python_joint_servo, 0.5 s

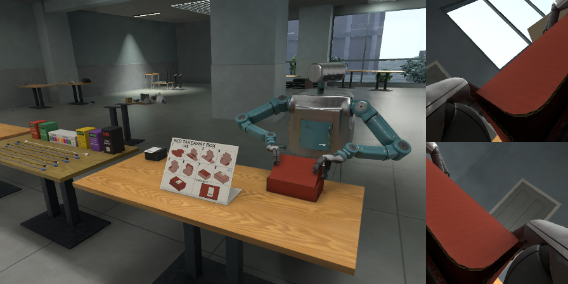R joints 69 50 -88 119 -19 -42 89, 554 -93 877, 55 30 -78, 68 37 63, 45, tips 13 17 124, 21 78 125, 4 77 125. L joints 34 48 -47 121 -4 -34 55, 548 135 873, 57 -28 -77, -70 34 -63, 56, tips 16 -11 124, 21 -83 126, 4 -83 125. Torso joints 240. Base. Camera 1921 441 1451, -78 -55 -29, -56 82 -3
right.servo_j([1.198, 0.870, -1.538, 2.070, -0.326, -0.730, 1.545])
right.gripper.move(0.045)
right.move_thumb(0.013, 0.017, 0.124)
right.move_index(0.021, 0.078, 0.125)
right.move_middle(0.004, 0.077, 0.125)
left.servo_j([0.586, 0.834, -0.820, 2.107, -0.076, -0.599, 0.963])
left.gripper.move(0.056)
left.move_thumb(0.016, -0.011, 0.124)
left.move_index(0.021, -0.083, 0.126)
left.move_middle(0.004, -0.083, 0.125)
torso.move(0.240)
base.move(0.000, 0.000, 0.000)

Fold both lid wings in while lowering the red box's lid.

right.servo_j([1.247, 0.903, -1.576, 2.004, -0.284, -0.509, 1.524])
right.move_thumb(0.015, 0.017, 0.124)
right.move_index(0.021, 0.076, 0.125)
right.move_middle(0.004, 0.078, 0.125)
left.servo_j([0.712, 0.924, -0.935, 2.044, 0.130, -0.438, 0.873])
left.gripper.move(0.057)
left.move_thumb(0.015, -0.011, 0.124)
left.move_index(0.021, -0.082, 0.126)
